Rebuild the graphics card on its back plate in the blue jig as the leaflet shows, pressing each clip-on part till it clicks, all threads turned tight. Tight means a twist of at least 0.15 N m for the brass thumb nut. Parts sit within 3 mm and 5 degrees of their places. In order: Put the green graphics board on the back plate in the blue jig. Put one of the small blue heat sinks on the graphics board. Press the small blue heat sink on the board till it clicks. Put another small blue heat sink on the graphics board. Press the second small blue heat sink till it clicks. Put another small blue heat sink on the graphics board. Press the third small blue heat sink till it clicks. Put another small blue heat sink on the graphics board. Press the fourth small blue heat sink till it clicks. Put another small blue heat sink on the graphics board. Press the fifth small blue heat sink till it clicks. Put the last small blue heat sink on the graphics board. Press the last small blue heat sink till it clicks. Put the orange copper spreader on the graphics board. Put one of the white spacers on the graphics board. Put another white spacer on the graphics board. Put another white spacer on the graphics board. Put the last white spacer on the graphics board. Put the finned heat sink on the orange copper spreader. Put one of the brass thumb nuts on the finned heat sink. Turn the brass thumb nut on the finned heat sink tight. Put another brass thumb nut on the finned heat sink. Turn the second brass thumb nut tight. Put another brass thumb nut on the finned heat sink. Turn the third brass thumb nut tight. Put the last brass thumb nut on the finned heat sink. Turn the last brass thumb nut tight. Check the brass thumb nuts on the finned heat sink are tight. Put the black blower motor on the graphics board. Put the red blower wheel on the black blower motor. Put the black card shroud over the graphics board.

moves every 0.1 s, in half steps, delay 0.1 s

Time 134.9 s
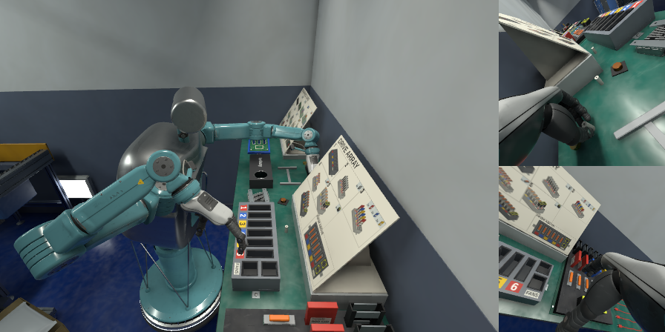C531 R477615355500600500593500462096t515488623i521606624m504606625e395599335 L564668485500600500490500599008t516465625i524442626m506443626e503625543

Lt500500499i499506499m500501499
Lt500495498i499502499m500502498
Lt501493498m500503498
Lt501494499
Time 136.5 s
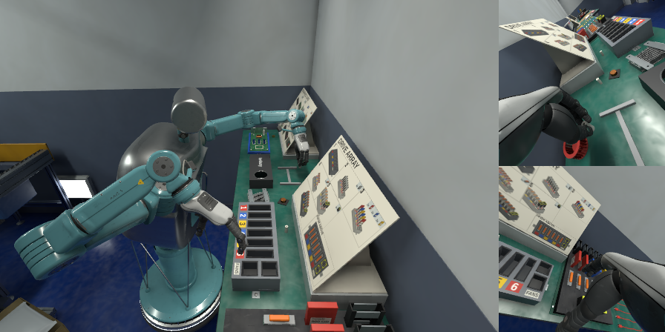C531 R478615355500600500593500462096t515488623i521606624m504606625e395599335 L554652509500600499467501594004t515463624i524445625m506444626e489618570

L457500603500472500500
L457500603500472500500
L458500603501474502500
L458500603499474503500
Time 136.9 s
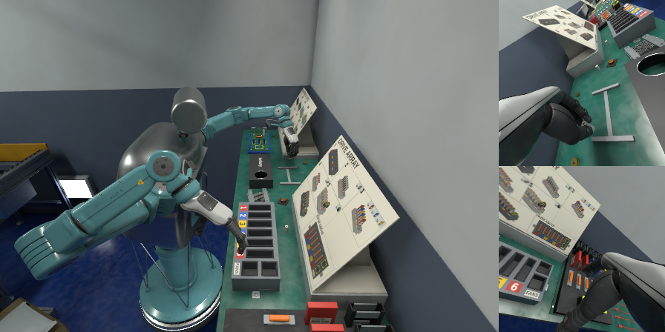C531 R477615355500600500593500462096t515488623i521606624m504606625e395599335 L545652531501600500448501586004t515463624i524445626m506445626e473619585

L457500603498472501500i500502499
L456500602500472500500t500496499
L456500602501472502500
L458500603501472502500
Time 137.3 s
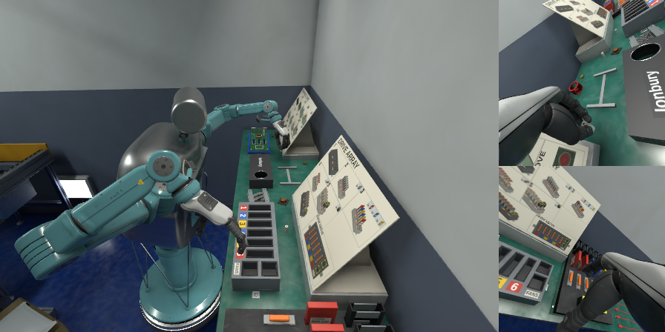C531 R477615355500600500593500462096t515488623i521606624m504606625e395599335 L536652552501600499432501574004t515463624i524445625m506445626e455619594

L458500603500472500500
L457500603500472500500
L457500603501472502500
L458500603501472502500
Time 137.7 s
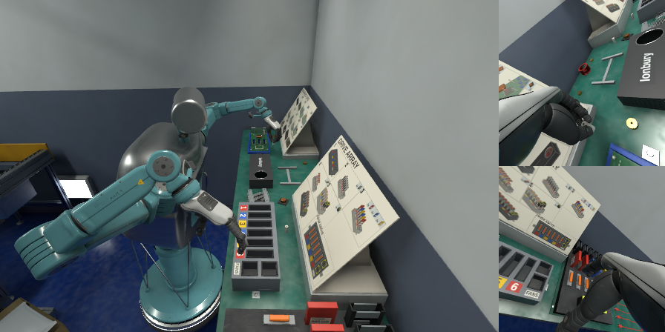C531 R477615355500600500593500462096t515488623i521606624m504606625e395599335 L527652574500600499419501558004t515464624i524445625m506445626e439617597

L458500603500472500500e447498503
L457500603502472499500
L457500603502472499500
L456502602501472502500
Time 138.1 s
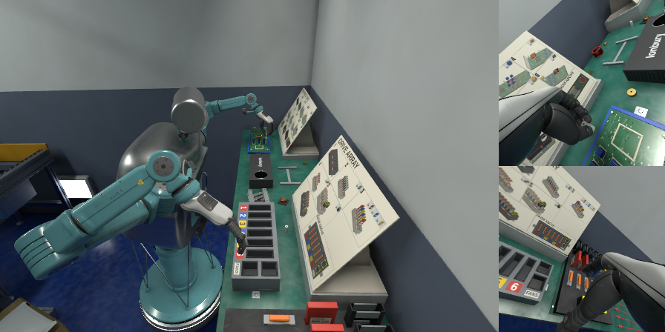C531 R477615355500600500593500462096t515488623i521606624m504606625e395599335 L518652596501600499409501541004t515464624i524445625m506445626e428616597

L458500603501472502500
L458500603501472502500
L458500601500472500500
L458500596502472499500t501495499
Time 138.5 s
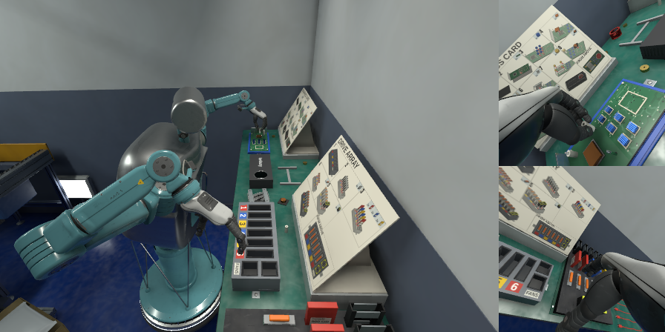C531 R477615355500600500593500462096t515488623i521606624m504606625e395599335 L509652617500600499402500521004t515464624i524445625m506445626e422615597

L465500581502476499500
L475500560503484501500
L485500537501490502500
L495500516t501496499
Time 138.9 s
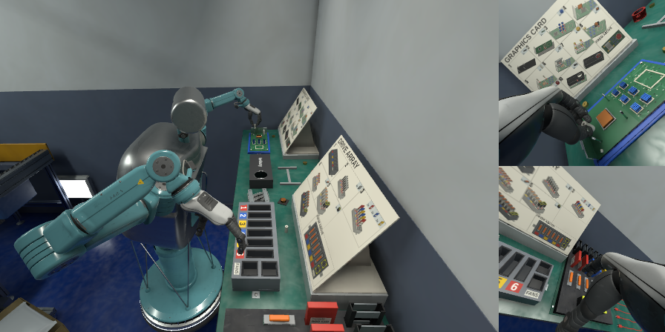C531 R477615355500600500593500462096t515488623i521606624m504606625e395599335 L501652635500600500400500504004t515463624i524445625m506445626e422614597

hold
hold
Lt500496499
hold
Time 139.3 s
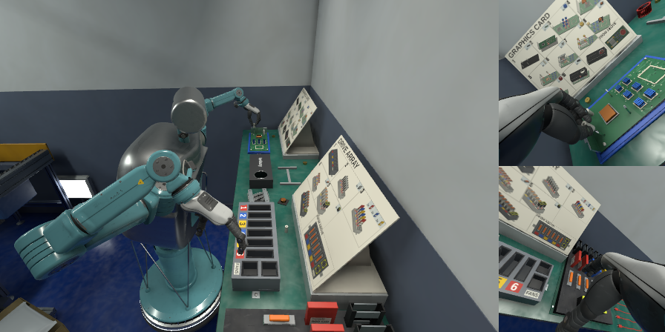C531 R477615355500600500593500462096t515488623i521606624m504606625e395599335 L501652636500600500400500503004t516464624i524445625m506445626e422614597

L498502501501500497500
L496506500503500494500
L495510498503500494500
L495512498503500496500
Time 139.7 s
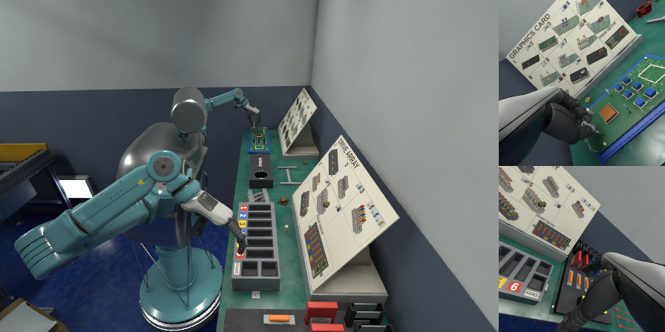C531 R477615355500600500593500462096t515488623i521606624m504606625e395599335 L501653636503600501400502503004t515464624i524445625m506445626e419614596

L499512498501500497500
L500512500
L500508500
hold
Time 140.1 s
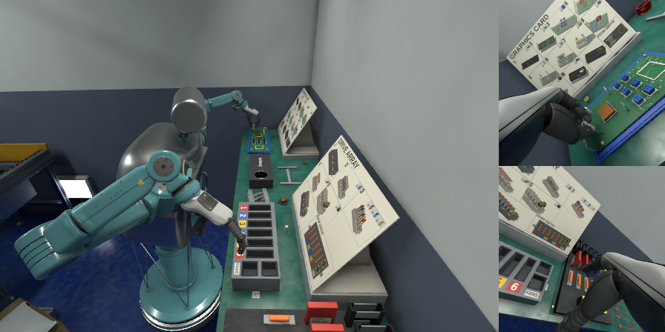C531 R477615355500600500593500462096t515488623i521606624m504606625e395599335 L500655636504600502400504503004t515464624i524445625m506445626e418615596

hold
hold
L500508500e497508499
L500518500
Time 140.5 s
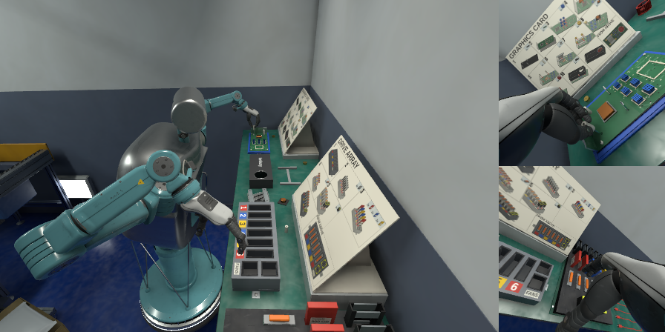C531 R477615355500600500593500462096t515488623i521606624m504606625e395599335 L500656636504600502400504503004t515464624i524445625m506445626e418615596

L500530500
L500536500
L500534500
L500526500
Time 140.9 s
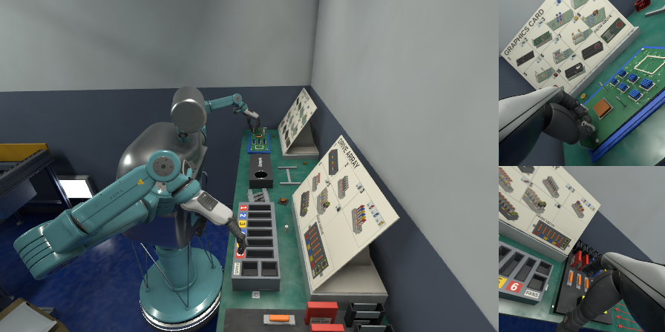C531 R478615355500600500593500462096t515488623i521606624m504606625e395598335 L500662636504600502400504503004t515464624i524445625m506445626e418616596

L498514501
hold
L500500500
hold
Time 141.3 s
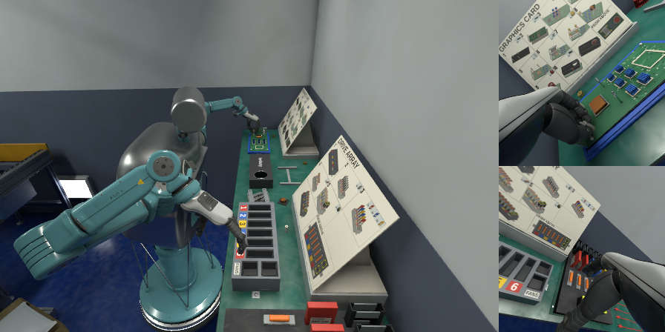C531 R477615355500600500593500462096t515488623i521606624m504606625e395598335 L500665636504600502400504503004t515464624i524445625m506445626e417616596

hold
Lt500498500i500501500m500501500
L500498500t499500500i500501500m500501500
Lt500501500i500499500m500499500
L500494500t500502500i500498500m500498500
L500480500t500502500i500497500m500497500
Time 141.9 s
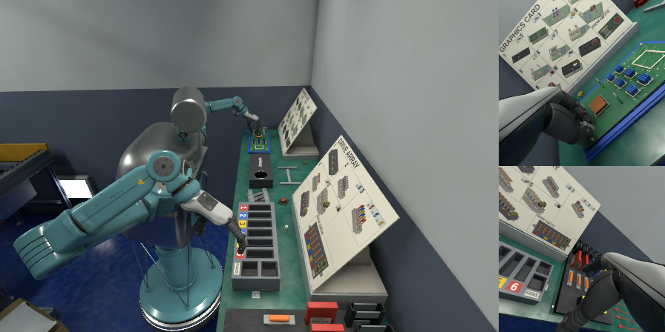C531 R477615355500600500593500462096t515488623i521606624m504606625e395598335 L500664636504600502400504503006t515465625i524444625m506444626e417616596

L500466500t500503500i500496500m500497500
L501456497t500507500i500492500m500492500
L503456489t500505500
L509470469m500494499
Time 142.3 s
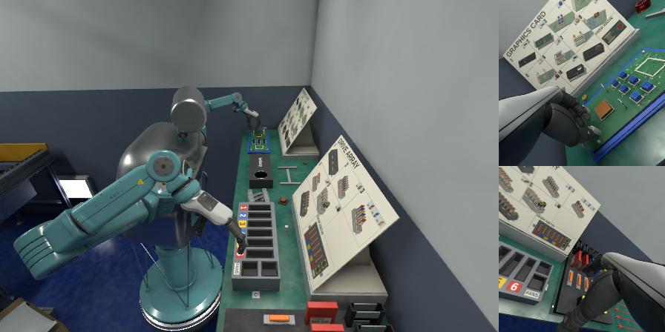C531 R477615355500600500593500462096t515488623i521606624m504606625e395598335 L501657636504600502400504503016t515470625i524439625m506439626e418615596

L514488445500502500500
L522498417
L527500396500502500500
L531500382e487494496
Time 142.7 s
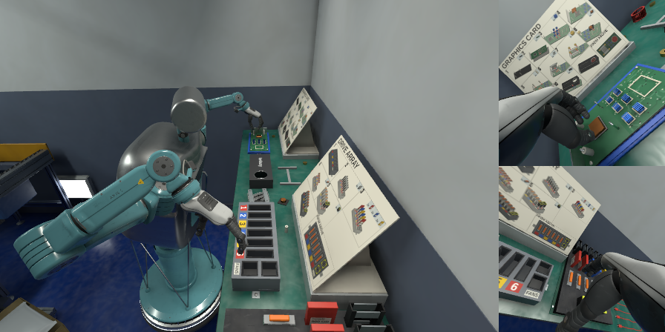C531 R477615355500600500593500462096t515488623i521606624m504606625e395598335 L504654622504600502400504504022t515471625i524435625m506434625e414614596

L531500378498504501500e497500499
L532500375e513500503
L534498374498504501500
L533500373
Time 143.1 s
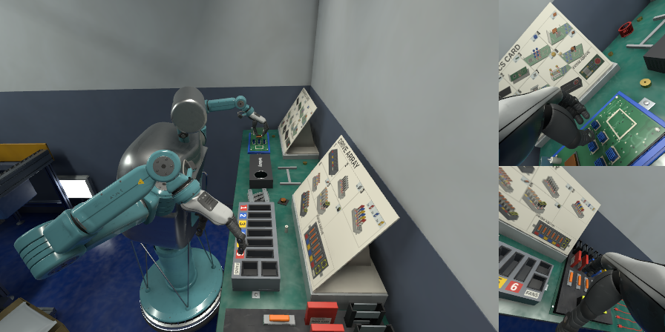C531 R477615355500600500593500462096t515488623i521606624m504606625e395599335 L511654593503600502400503506022t515472625i524435625m506434625e415613595

L534500374498502501500
L532500375498502501500
L532502375498504501500
L532502375
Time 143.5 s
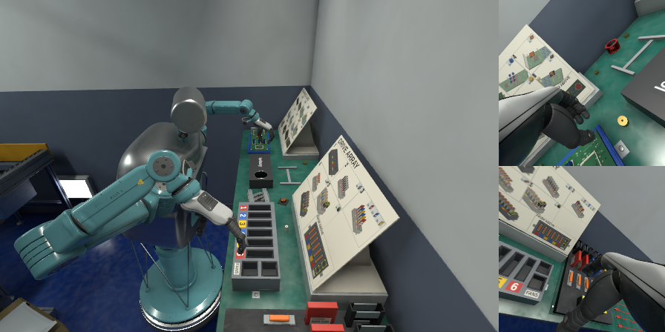C531 R477615355500600500593500462096t515488623i521606624m504606625e395599335 L517654570503600502400503508022t515472625i524435625m506434625e422613597

L532500375498502501500
L532498375498502501500
L534500374498504501500
L534500374e627520466
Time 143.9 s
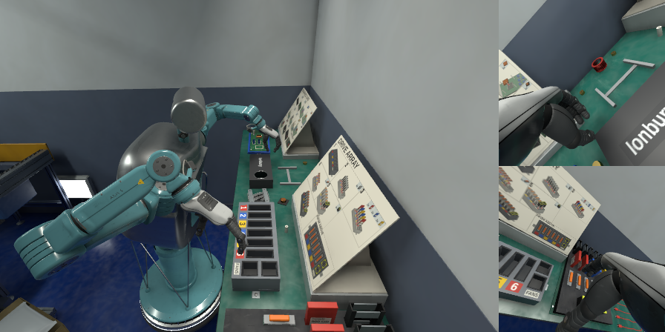C531 R477615355500600500593500462096t515488623i521606624m504606625e395599335 L524654544502600501400502510022t515472625i524435625m506434625e443617596

L534500374500504500500e628512452
L532500375
L532502375498502501500
L532500375498502501500
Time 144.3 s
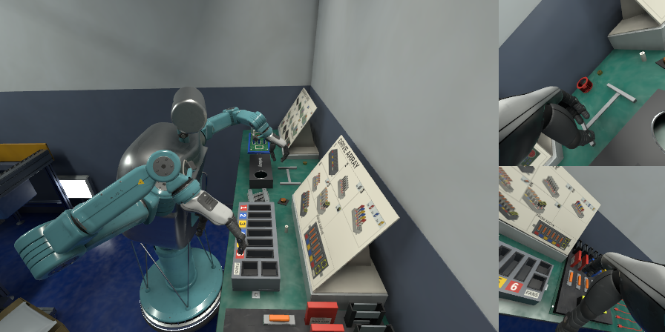C531 R477615355500600500593500462096t515488623i521606624m504606625e395599335 L531654518502600501401502512022t515472625i524435625m506434625e470621587

L532500375498504501500
L534500374500504500500e590498399
L534500374500504500500e578492394
L532500375
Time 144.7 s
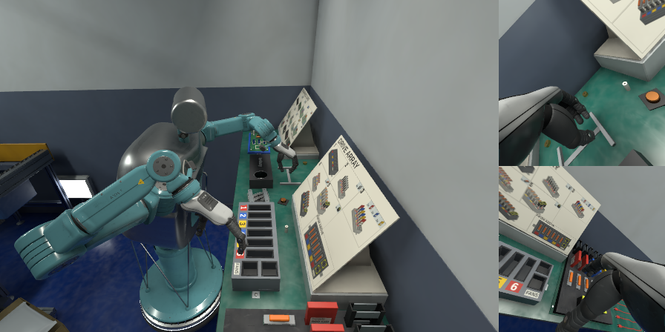C531 R478615355500600500593500462096t515488623i521606624m504606625e396599335 L539654489501600501401500514022t515472625i524435625m506434625e495622561

L531500381
L526500394498502501500
L521502415
L514510445499502498500
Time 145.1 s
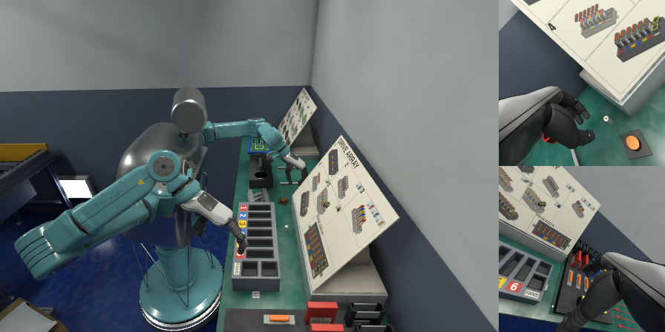C531 R478615355500600500593500462096t515488623i521606624m504606625e396599335 L544654468500600501401499515022t515472625i524435625m506434625e503622544

L509518470499502498500
L505516488
hold
hold
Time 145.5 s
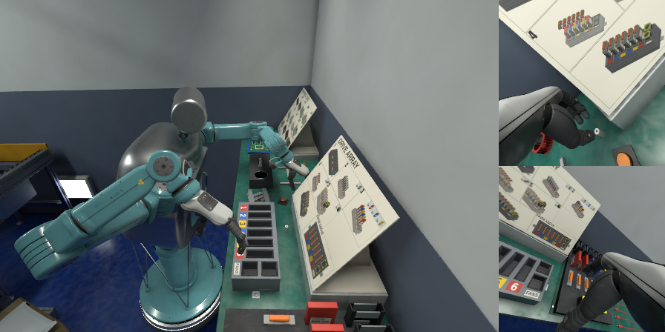C531 R478615355500600500593500462096t515488623i521606624m504606625e395599335 L546657462500600500401500516022t515472625i524435625m506434625e505623537

hold
L500512500
L498524501e498508505
L498538501e497514506
L498544501e497520506
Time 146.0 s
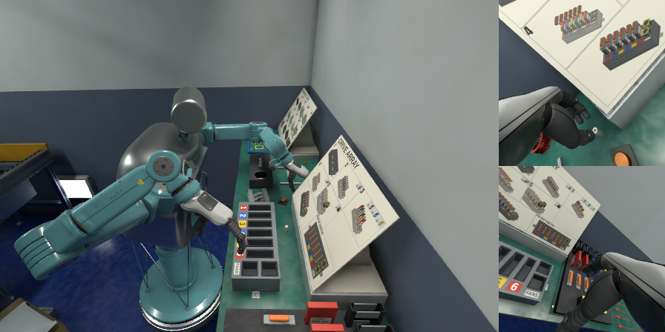C531 R478615355500600500593500462096t515488623i521606624m504606625e395599335 L545660462500600500401500516022t515472625i524435625m506434625e505625537

L498542501
L500532500
L500516500
hold
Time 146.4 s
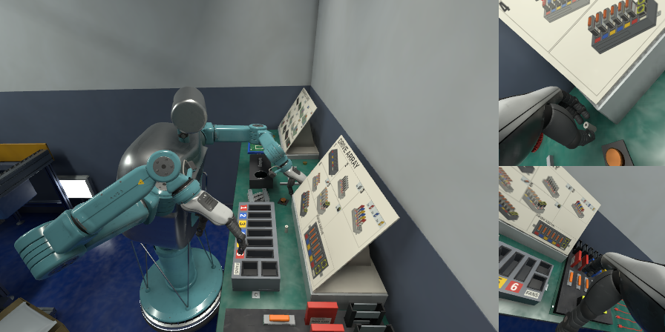C531 R478615355500600500593500462096t515488623i521606624m504606625e395599335 L545668463500600500401500516022t515472625i524435625m506434625e504628538

hold
Lt500495499i499503500m500502500
Lt500493499i499505500m500504500
Lt500494500
Lt500496500i500505500m500504500
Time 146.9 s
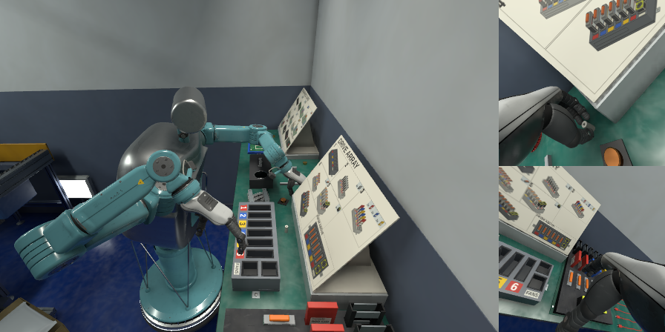C531 R477615355500600500593500462096t515488623i521606624m504606625e395599335 L545668463500600500401500516015t515467624i524438625m506437625e504628538

Lt500497500i500505500m500504500
Lt500496500i500505500m500504500
Lt500496500i500506500m500504500
Lt500496500i500506500m500504500
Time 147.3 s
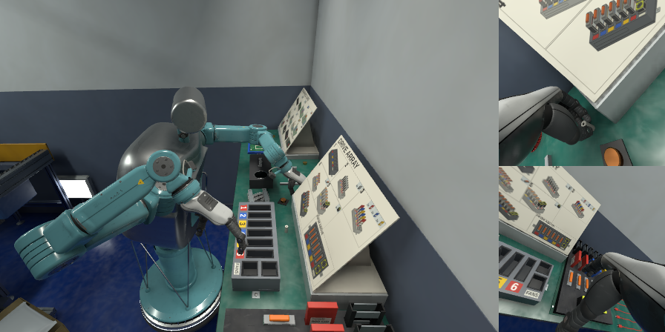C531 R477615355500600500593500462096t515488623i521606624m504606625e395599335 L545668463500600500401500516006t515463625i524444626m506442625e504628538

Lt500501500i500500499m500505500
Lt501497499i499503499m500500499
Lt501492498m500501499
Lt501492498m500499499
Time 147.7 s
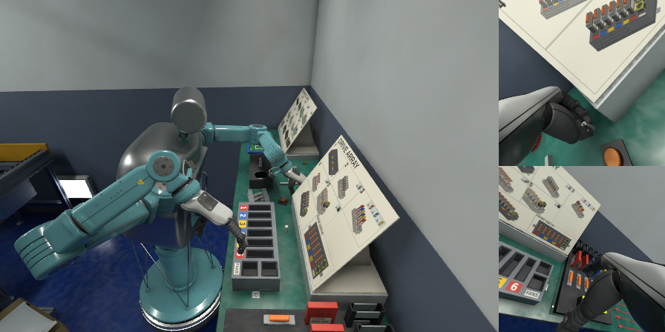C531 R477615355500600500593500462096t515488623i521606624m504606625e395599335 L545668463500600500401500516005t515464625i524445626m506444625e504628538

L500498500t500494499m500501500
L500484500i499504498
L500464500t500496498m500502499
L499440503
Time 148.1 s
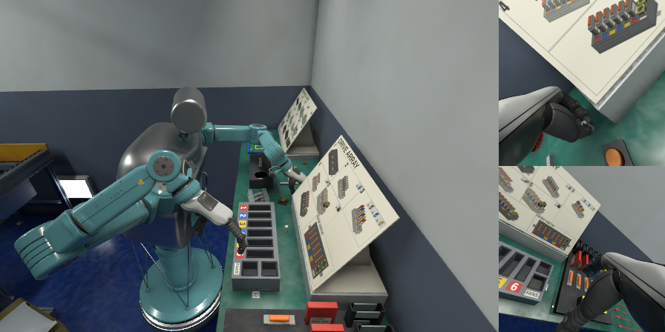C531 R478615355500600500593500462096t515488623i521606624m504606625e395599335 L545666463500600500401500516004t514462625i524445626m506442626e504628538

L497428513
L492440538
L488462567498498501500e484478560
L484482591
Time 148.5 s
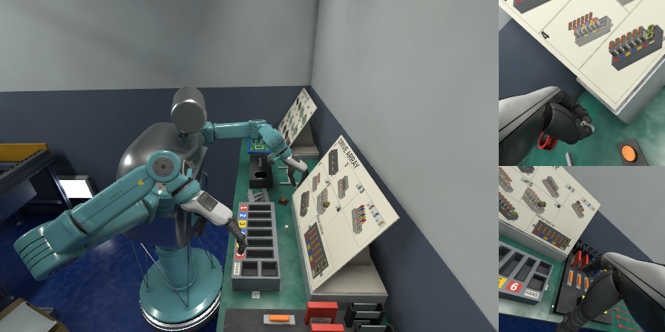C531 R477615355500600500593500462096t515488623i521606624m504606625e395599335 L544654468500600500401500516004t514463624i524446625m506443625e504622540

L482492604500498500500t502495499
L478500610501496502500t502494499m500502499
L479502612
L479502612501498502500e435498592
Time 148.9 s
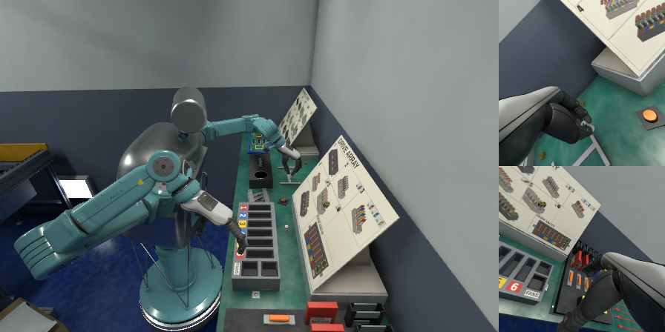C531 R478615355500600500593500462096t515488623i521606624m504606625e395599335 L540652489500600499401500513004t515463624i524446625m506443625e497622559

L479500612500498500500e425494590
L479500612500496500500
L479500612
L479500612501498502500
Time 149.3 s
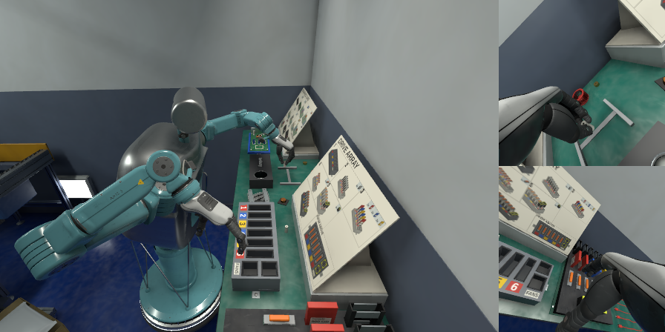C531 R477615355500600500593500462096t515488623i521606624m504606625e396599335 L536652513501600499401501512004t515462625i524445625m506443625e481621578

L479500612501498502500
L479500612500496500500
L479500612500496500500
L478500610
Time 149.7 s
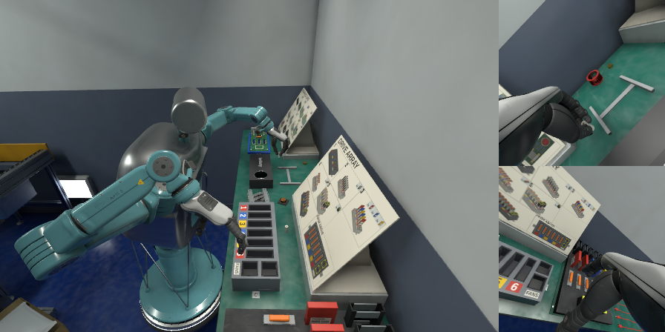C531 R478615355500600500593500462096t515488623i521606624m504606625e395599335 L532652536500600499400501510004t515462625i524445625m506443625e461620591

L478500610501496502500
L479500612
L479500612
L479500612502496499500
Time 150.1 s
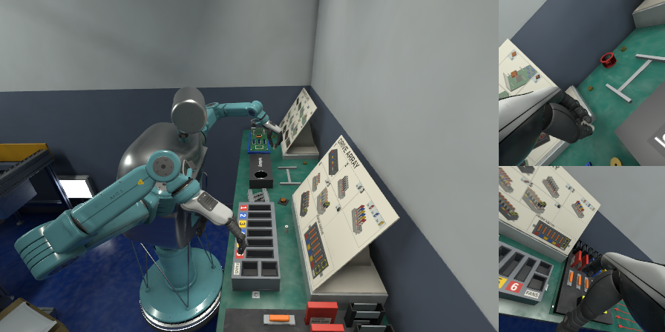C531 R477615355500600500593500462096t515488623i521606624m504606625e395599335 L527652560500600499400500508004t515462625i524445625m506443625e442617597

L479500612
L479500612500496500500
L479500612e462498500
L479500612500498500500
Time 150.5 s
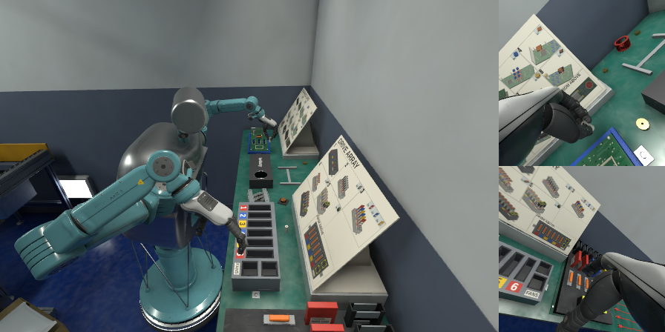C531 R477615355500600500593500462096t515488623i521606624m504606625e395599335 L522652586500600499400500505004t515462625i524445625m506443625e427614597

L479500612502498499500
L479502608503496501500
L482500600
L486500577500498500500
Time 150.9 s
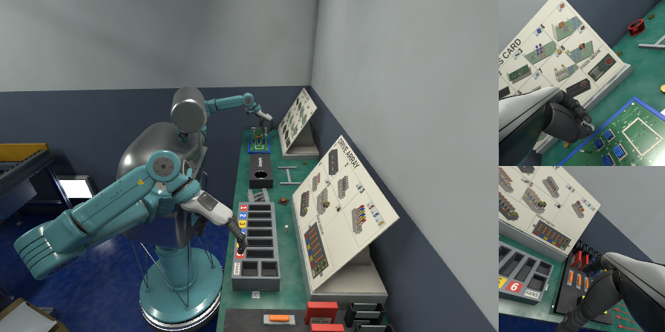C531 R477615355500600500593500462096t515488623i521606624m504606625e395599335 L518652606500600500400500504004t515462625i524445625m506443625e425614597

L489500553
L494500528
L498500510
hold
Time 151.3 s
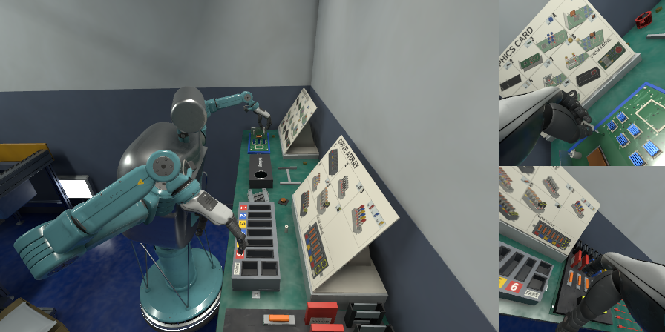C531 R477615355500600500593500462096t515488623i521606624m504606625e395599335 L517652616500600499400500503004t515462625i524445625m506443625e425614597

hold
L499506498501498497500
L496512497500498496500
L496512497
L499510498
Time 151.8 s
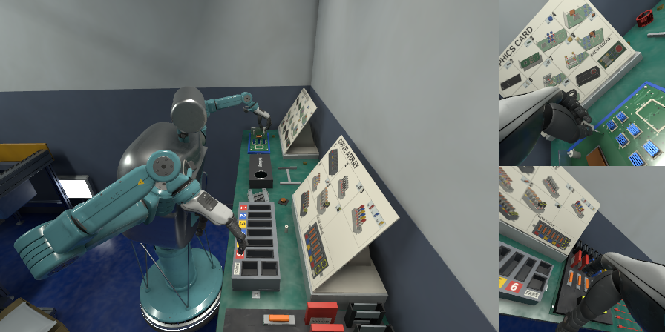C531 R477615355500600500593500462096t515488623i521606624m504606625e395599335 L516654616502600500400502502004t515462625i524445625m506443625e424613597

L500510500
L498510501
hold
hold
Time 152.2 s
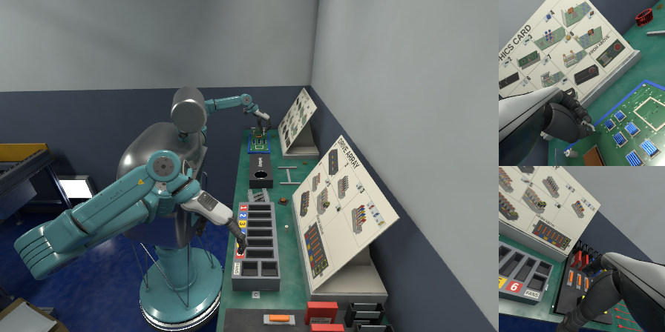C531 R477615355500600500593500462096t515488623i521606624m504606625e395599335 L516656615502600500400502502004t515462625i524445625m506443625e423613597

hold
L500508500
L500518500
L500530500
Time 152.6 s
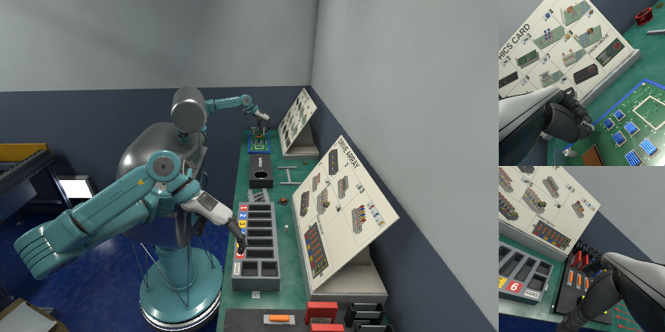C531 R477615355500600500593500462096t515488623i521606624m504606625e395599335 L516657615502600500400502502004t515462625i524445625m506443625e423613597

L500536500
L500534500
L500526500t500494498
L500514500
